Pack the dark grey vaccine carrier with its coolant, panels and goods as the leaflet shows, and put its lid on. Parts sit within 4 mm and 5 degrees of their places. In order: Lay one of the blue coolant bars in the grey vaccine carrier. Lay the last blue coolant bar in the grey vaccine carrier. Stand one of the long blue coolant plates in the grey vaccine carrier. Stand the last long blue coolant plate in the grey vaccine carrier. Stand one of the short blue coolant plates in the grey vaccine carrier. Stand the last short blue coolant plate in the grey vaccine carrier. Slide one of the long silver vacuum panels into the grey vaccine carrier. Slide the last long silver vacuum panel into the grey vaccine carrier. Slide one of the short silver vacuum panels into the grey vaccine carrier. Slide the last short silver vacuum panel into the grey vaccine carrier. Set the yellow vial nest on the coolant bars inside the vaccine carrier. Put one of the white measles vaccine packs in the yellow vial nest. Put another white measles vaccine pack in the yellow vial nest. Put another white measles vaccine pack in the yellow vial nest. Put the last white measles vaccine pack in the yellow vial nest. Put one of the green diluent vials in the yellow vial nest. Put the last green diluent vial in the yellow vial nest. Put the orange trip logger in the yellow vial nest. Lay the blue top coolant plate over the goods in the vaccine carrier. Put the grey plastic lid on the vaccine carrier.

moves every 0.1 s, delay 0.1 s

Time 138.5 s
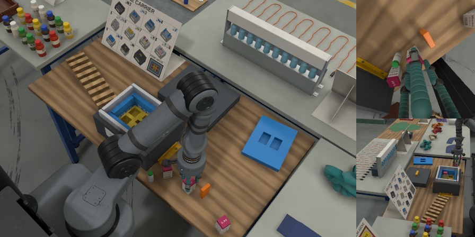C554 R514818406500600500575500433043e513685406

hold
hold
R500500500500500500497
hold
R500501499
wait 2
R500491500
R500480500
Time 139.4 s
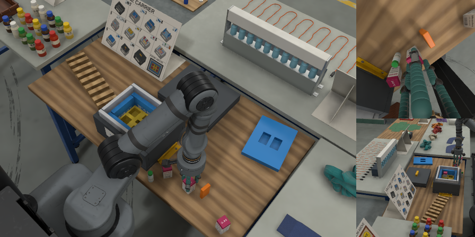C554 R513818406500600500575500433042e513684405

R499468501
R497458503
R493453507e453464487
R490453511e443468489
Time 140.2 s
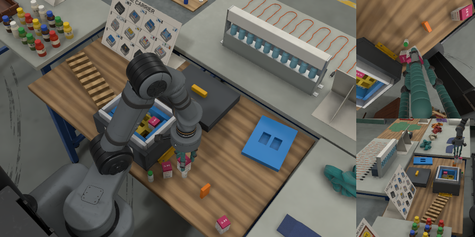C554 R506784415501600501575500434042e476660398

R469480536500495501500
R467486538500495501500
R467493539500496500500
R466497539500496500500
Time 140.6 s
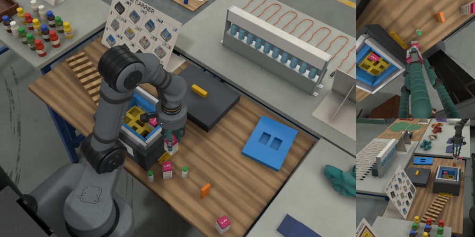C554 R492776430501600500580500440042e463659403

R466499539500496501500
R467499539501496501500
R468500537501496500500
R470500533501496500500
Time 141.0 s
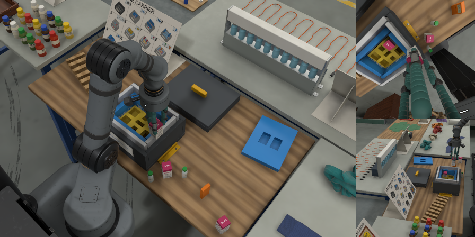C554 R478775447500600500583500444042e456661412

R477500526501497500500
R485500518501498501500
R493500509
R498500503
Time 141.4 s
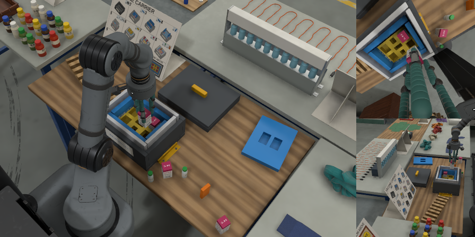C554 R469775457500600500585500448042e452663416

hold
hold
R501509500
R501520500500499499500
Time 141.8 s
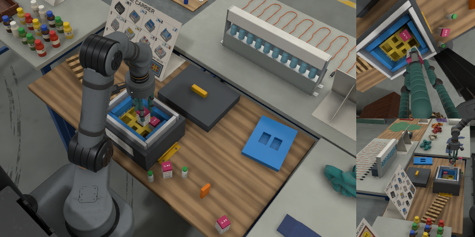C554 R469776458500600501585501448042e453663417

R500530501
R499536501
R499538500500500500500
R500535500
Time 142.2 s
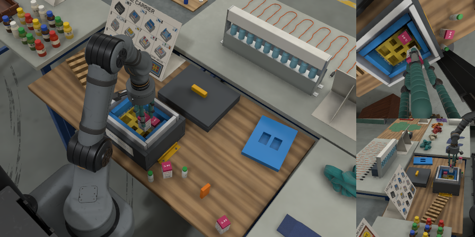C554 R469789458501600500586500449042e456670426

R501525500
R500516499
R500512500
R499512500
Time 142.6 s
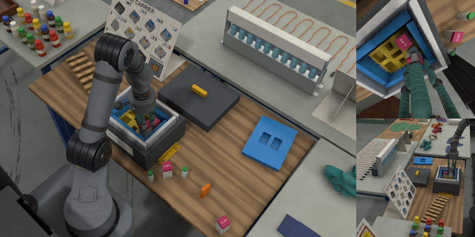C554 R469800458501600500586500448042e458675431

R500512501
R500511500
R500509500
R500508500
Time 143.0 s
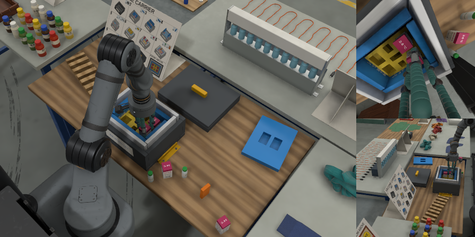C554 R469805458501600500586500448042e459678434

R500505500
hold
hold
R500500500
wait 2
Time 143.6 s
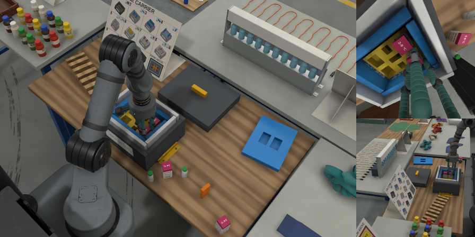C554 R469806458501600500586500448042e459679435

hold
R500500500500500500503
hold
R500498500
R500491500
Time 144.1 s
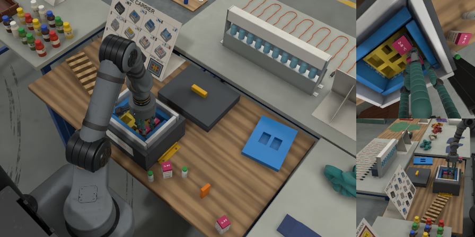C554 R469806458501600500586500448045e459678435

R500484500
R499478500
R501472498
R504464494
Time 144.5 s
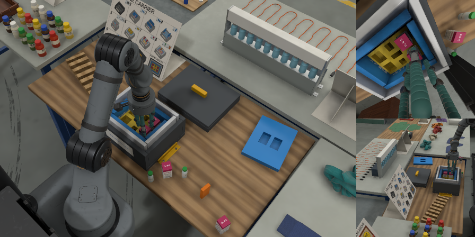C554 R469797458501600501586500449045e457672429

R510462486
R517469474499498500500
R523480464499496500503
R527491460500496501500
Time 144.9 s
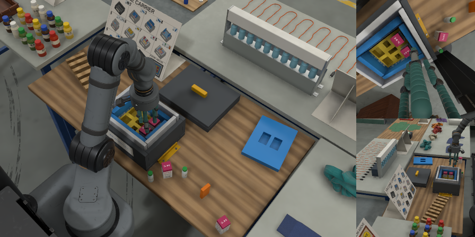C554 R475783448501600501587499451046e458663415

R528501458500496501500
R527510458499496500500
R524519462499496500500
R520530470e529514506
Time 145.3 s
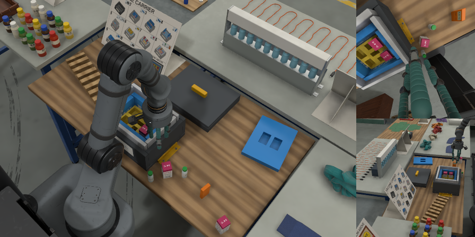C554 R487787430500600501590500456048e468661408

R515540479499499500500e529524515
R507544489e524533518
R502541495e519532517
R500533498
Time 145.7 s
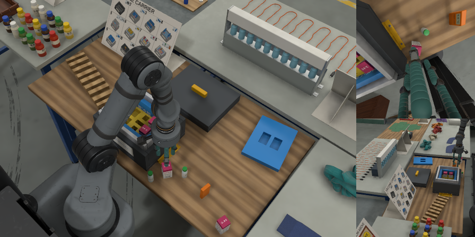C554 R491804424500600500590500457048e480673415

R500522500
R501510501
hold
hold
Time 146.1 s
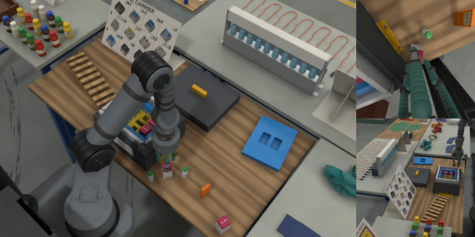C554 R491810424500600500590500457048e483678417

hold
R499508500
R499516500
R500518500
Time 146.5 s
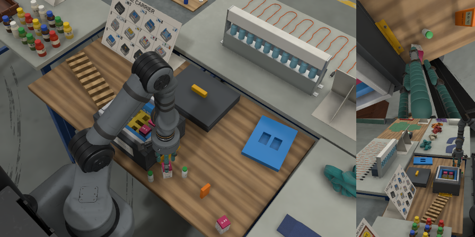C554 R491814424500600500590500457048e485681419

R501516500
R500510499
hold
hold
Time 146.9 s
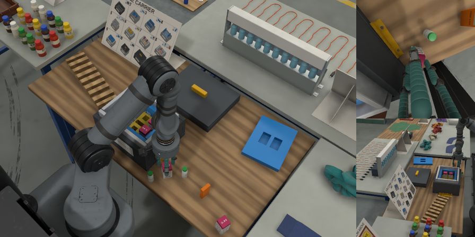C554 R491818424500600500590500457048e487685420

R500500500500499500492
hold
R500500500500500500500
hold
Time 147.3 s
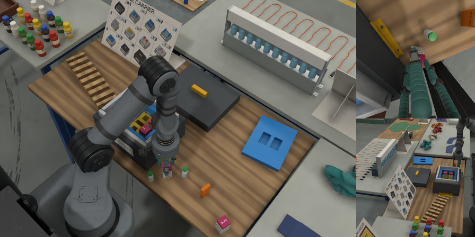C554 R491818424500600500591500458043e487685420

hold
hold
R500489500500500500497
R500476500
R500462500e473468482
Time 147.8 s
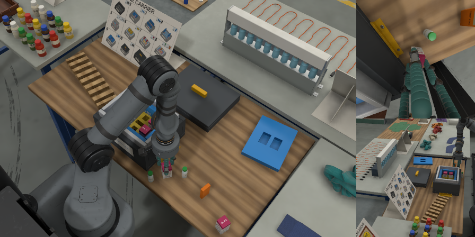C554 R491815424500600500591500458042e485681418

R500452500e464463475
R499445501
R497444504
R492447510
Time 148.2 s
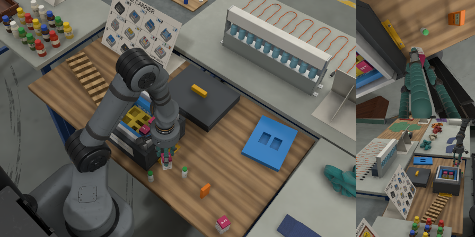C554 R490794424501600501591500458042e468665408

R485452518499498500500
R476462528499492500500
R470474536500485501500
R466487542500482501500
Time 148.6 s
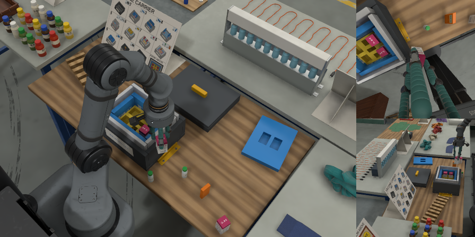C554 R483775433501600500594499465042e453659404

R464496544500483501500
R462502544500484500500
R462503544501485500500
R462503544501485501500
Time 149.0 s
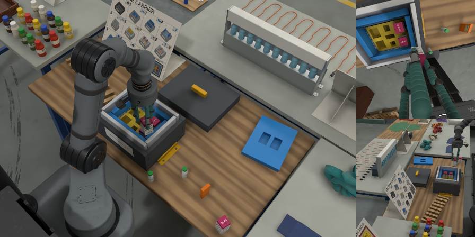C554 R467774451501600500599499489042e446662413

R463503544501485501500
R465504543501486500500
R467503540501487500500
R473502531501490501500
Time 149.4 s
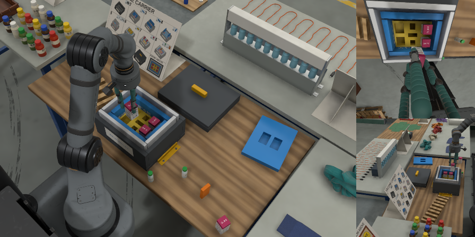C554 R452775470501600500600499510042e440667425

R481502521501493501500
R491501511501496501500
hold
hold
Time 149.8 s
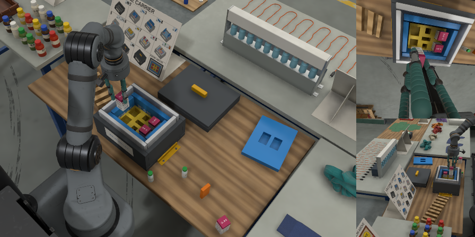C554 R445775477500600500598500519042e438670428

hold
hold
R500508501
R501517501
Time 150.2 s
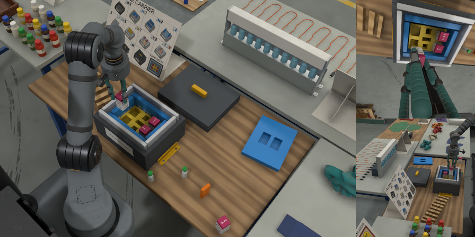C554 R445776477500600500598500519042e438670429

R500525501501501500500
R500530500
R500534499e498517513
R500535500
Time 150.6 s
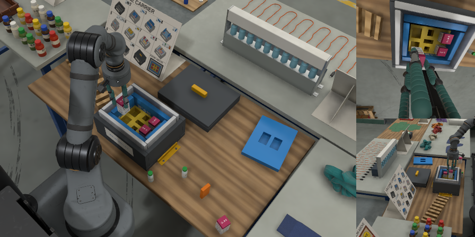C554 R445787478500600501598500518042e439676434

R500528500
R500520500
R501514500
R500511500
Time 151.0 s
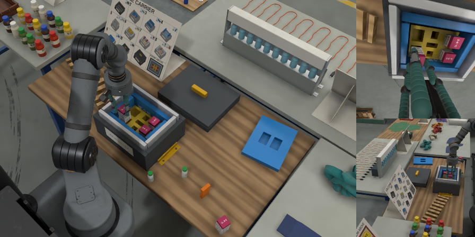C554 R445798478500600501598500518042e439681438

R500510500
R500511500
R501510500
R501509500
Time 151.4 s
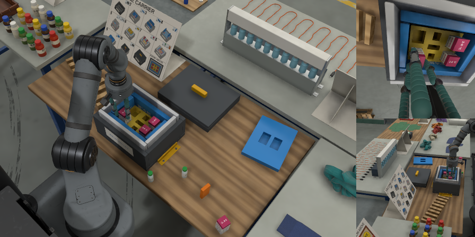C554 R446803478500600501598500518042e439684440

R500508500
R500507500
hold
R500501500
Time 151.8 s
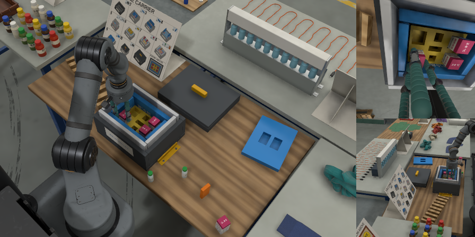C554 R446806478500600501598500518042e440686442

hold
hold
R500501500499500500503
hold
R500496500
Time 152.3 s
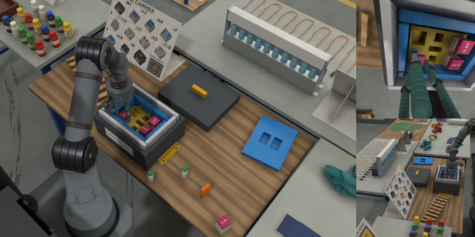C554 R446806478500600500598500518042e440686442

R500488500
R500479500
R501472500
R503465496
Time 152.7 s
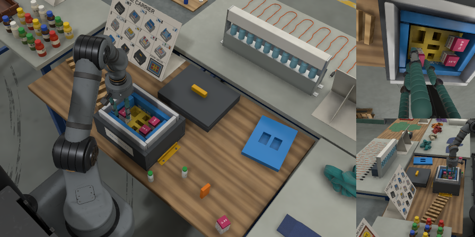C554 R446798478500600501598500518045e439681438

R508457491
R516458482
R526467471
R533483464
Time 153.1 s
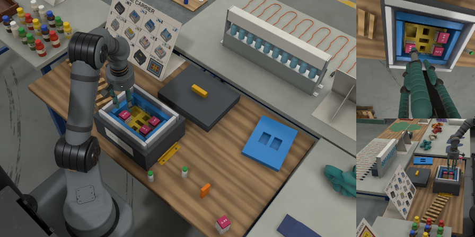C554 R452782470500600501598500518045e442669426

R536498460
R537507459
R537511459
R537513459
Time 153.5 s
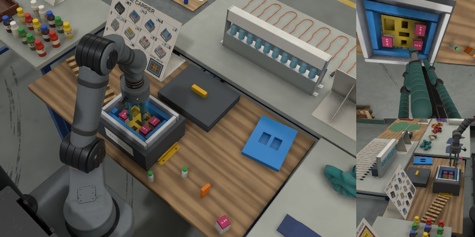C554 R468783453500600501598500518045e451664418

R537513459
R537513460
R536513460e528502488
R536513459
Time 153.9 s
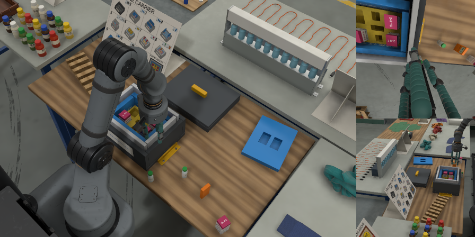C554 R484789435499600501598500518045e464664412

R536513459
R537513459
R537513460499500499500e534507483
R536513460499500499503e533509481
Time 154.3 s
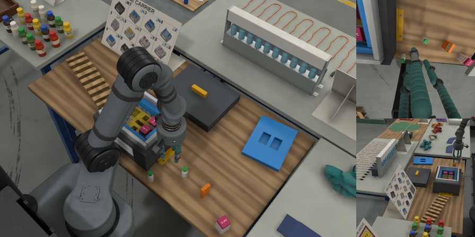C554 R500795418500600501598500518045e480666405

R536512459e535509478
R537512459e537510476
R537513459e537512475
R536513460
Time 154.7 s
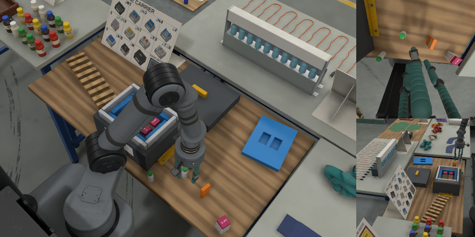C554 R515800400500600500598500518048e496671395

R536512460
R537513459
R537513459
R536512461
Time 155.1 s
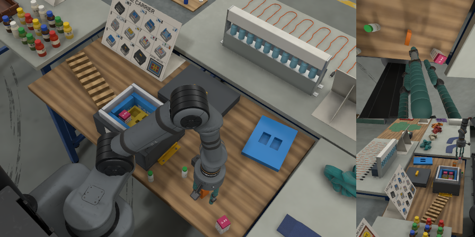C554 R531806383500600500598500518048e511676382

R533511464
R527509470
R519507479
R511504488
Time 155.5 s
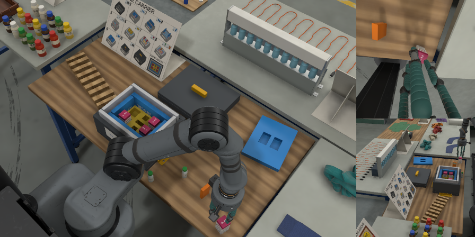C554 R543810370500600500598500518048e521681371

hold
hold
hold
hold
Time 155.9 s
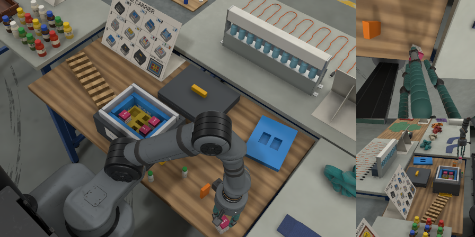C554 R544810369500600500598500518048e521682371

R500508499500499500500
R500515499
R500518499
R500516500
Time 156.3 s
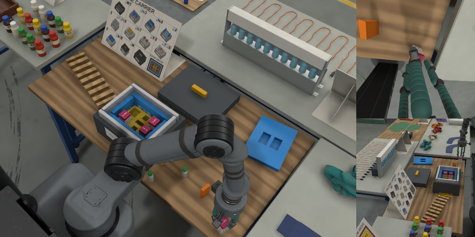C554 R544815368500600500598500519048e524686370

R501510500
hold
R500500500
R499500500500500500492
hold
